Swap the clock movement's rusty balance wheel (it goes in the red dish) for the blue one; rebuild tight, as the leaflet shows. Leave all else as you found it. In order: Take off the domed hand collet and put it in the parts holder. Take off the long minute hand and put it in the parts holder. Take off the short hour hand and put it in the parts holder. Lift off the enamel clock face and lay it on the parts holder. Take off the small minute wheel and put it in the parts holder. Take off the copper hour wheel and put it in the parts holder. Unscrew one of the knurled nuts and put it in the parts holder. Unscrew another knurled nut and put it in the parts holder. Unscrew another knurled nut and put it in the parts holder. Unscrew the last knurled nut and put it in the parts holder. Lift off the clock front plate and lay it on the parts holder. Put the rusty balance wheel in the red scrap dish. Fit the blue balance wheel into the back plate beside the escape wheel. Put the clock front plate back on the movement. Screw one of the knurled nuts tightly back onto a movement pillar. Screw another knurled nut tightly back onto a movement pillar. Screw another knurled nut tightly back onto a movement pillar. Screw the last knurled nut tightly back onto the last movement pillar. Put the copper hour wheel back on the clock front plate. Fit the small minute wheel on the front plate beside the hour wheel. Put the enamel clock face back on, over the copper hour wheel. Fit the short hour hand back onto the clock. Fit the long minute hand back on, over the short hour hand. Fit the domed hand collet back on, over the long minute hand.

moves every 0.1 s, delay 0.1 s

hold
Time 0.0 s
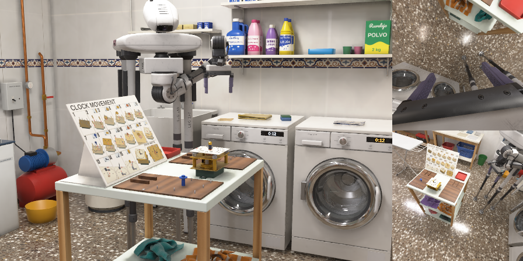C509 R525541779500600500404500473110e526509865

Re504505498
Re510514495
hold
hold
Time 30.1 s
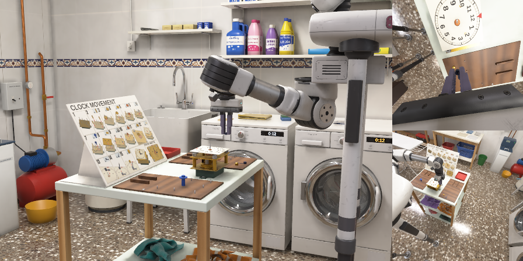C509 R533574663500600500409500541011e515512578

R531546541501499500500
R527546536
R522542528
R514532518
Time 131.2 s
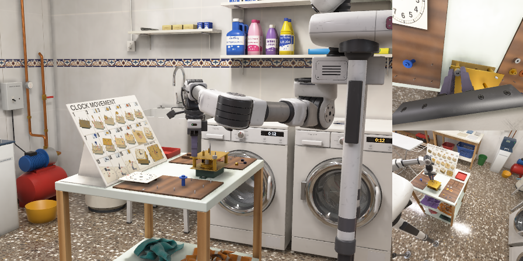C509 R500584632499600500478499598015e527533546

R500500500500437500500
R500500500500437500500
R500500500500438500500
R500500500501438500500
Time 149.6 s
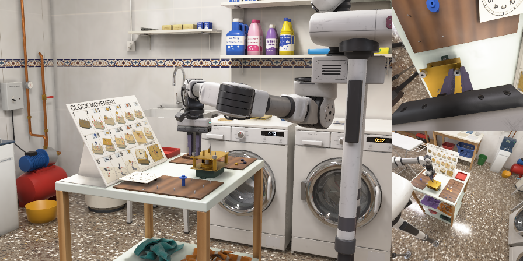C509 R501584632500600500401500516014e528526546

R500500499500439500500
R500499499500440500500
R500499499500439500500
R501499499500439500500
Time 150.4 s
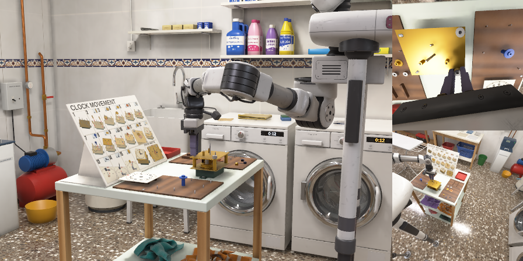C509 R501584632500600501499501400014e531514548

R500499500500439500500
R501499500500439500500e499503500
R500499500500439500500
R500499500501440500500e502494501
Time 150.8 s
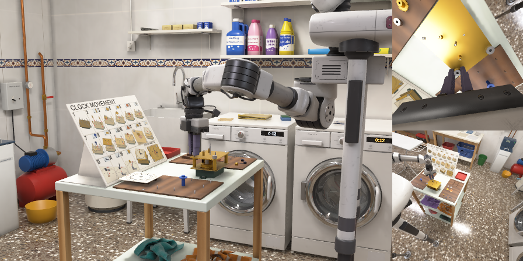C509 R501583632500600501576501434014e531514548

R500498500500444500500
R500499500500463500500
hold
R500500500500497500500
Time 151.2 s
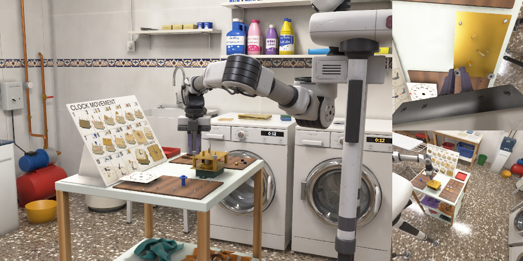C509 R501583632500600501600500493014e532510549

hold
hold
R500498500500509500500
R500497500500520500500
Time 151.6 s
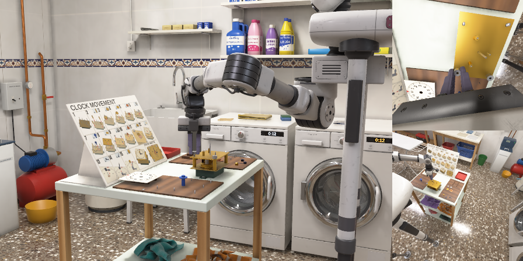C509 R501583632500600501600500493014e532510549

R500496500500534500500
R499496500500544500500
R498498497500549500500e497518495
R495500493500550500500
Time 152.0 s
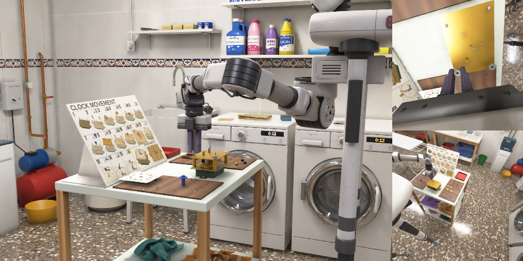C509 R500581632500600501583501445014e532515547

R489501485500550500500
R483502477500551500500
R478508471500551500500
R475516467499551500500
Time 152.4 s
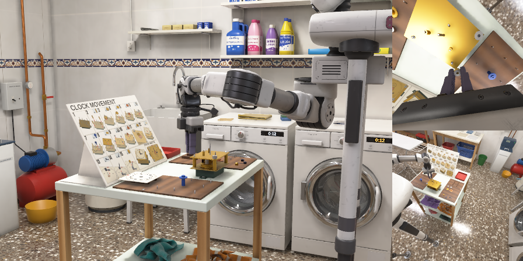C509 R495582625500600501527501404014e534523542

R475526466499550500500
R477532469500550500500
R482533475500551500500
R487528483500551501500
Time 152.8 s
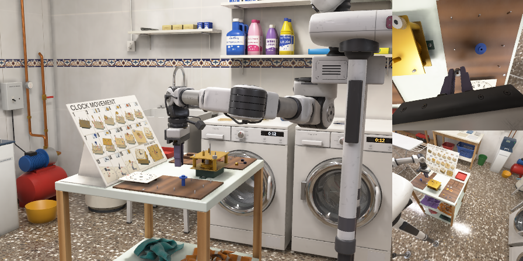C509 R486593612501600501458501409014e536533537

R493520490500551501500e503517495
R497513495500549500500
R498507498500540500500
R499504500500528500500
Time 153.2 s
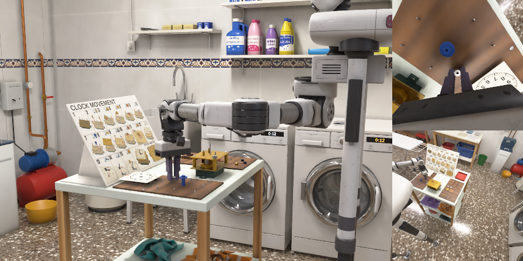C509 R483600608500600501409500458014e537538536

R500502501500515500500
hold
hold
hold
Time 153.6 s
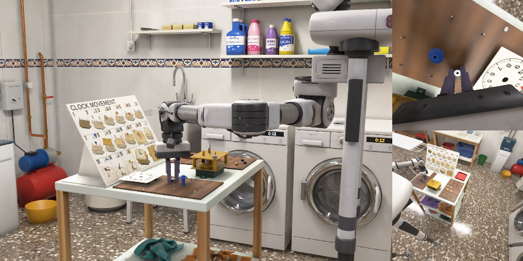C509 R483601608500600501403500476014e537538536

R500501500500500500511
hold
hold
hold
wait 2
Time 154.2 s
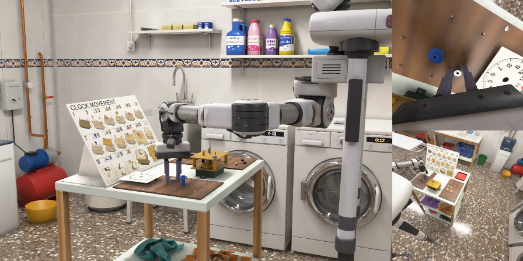C509 R483601608500600501403500476025e537538536

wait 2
R500494500500509500500
R500485500500520500500
R502469501500534500500
R506457503500544500500
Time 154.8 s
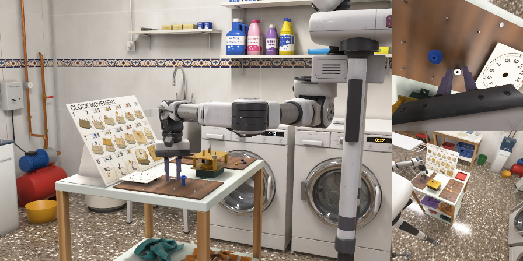C509 R483597608500600501400500494025e537535536

R520457508500549500500e505488497
R535466514500550500500e506494496
R548481519500551499500e506498495
R555492521500551499500e504501497
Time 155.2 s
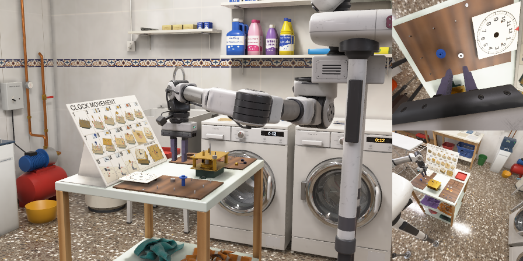C509 R493581612499600501419499559025e539531535

R556499522500551499500e501505498
R552501520500551499500e497509501
R538501515500550499500
R524501510500550499500
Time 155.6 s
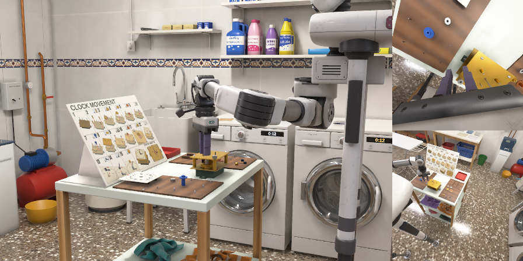C509 R514581620500600500479500598025e539534535

R511501505500550500500e498502501
R504502501500551500500e501496500
R501505499500551500500e501501500
R500509500500549499500
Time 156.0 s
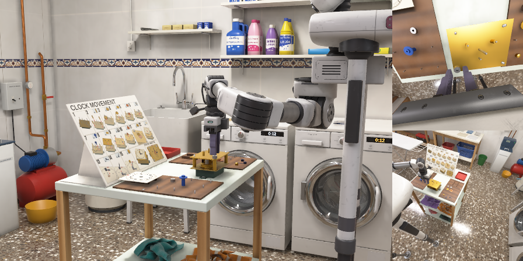C509 R518581622499600500556500583025e538535535

R500510500500540499500
R500507500500528500475
R500504500500515500500
hold
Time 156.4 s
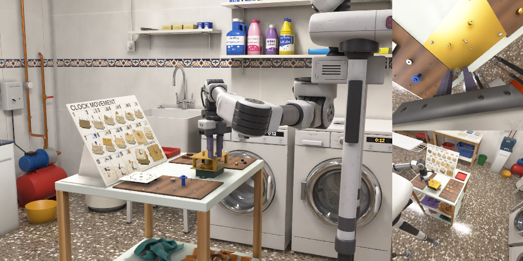C509 R518584622500600501585500552024e538539535

hold
hold
hold
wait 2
R501500501500476500500
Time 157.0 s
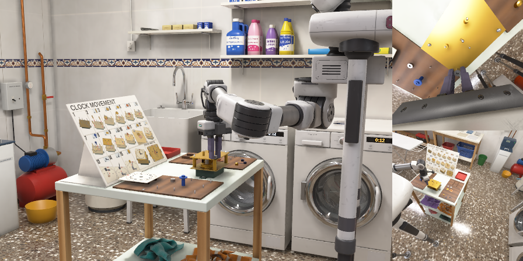C509 R518585622500600500586500551015e538539535

R501500501500452500500
R501500500500440500500
R501500500500439500500
R501499500500438500500
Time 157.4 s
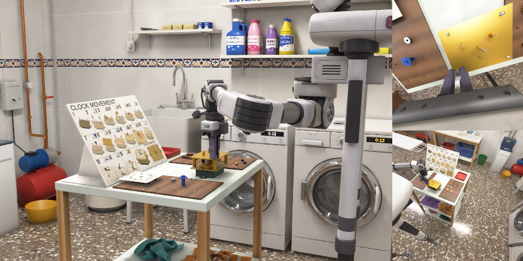C509 R518585622500600500529500596014e539534535

R501499500500438500500
R501499500500438500500
R501499500500438500500
R501499500500439500500
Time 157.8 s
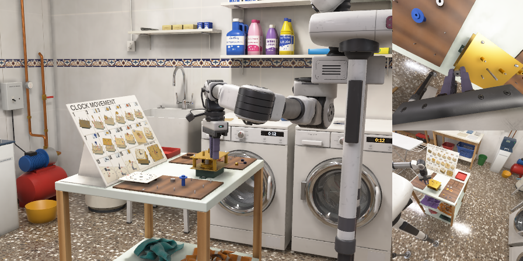C509 R518585622500600500446500584014e540528535

R501499501500439500500
R501499501500439500500
R501499501501438500500
R500499501501438500500
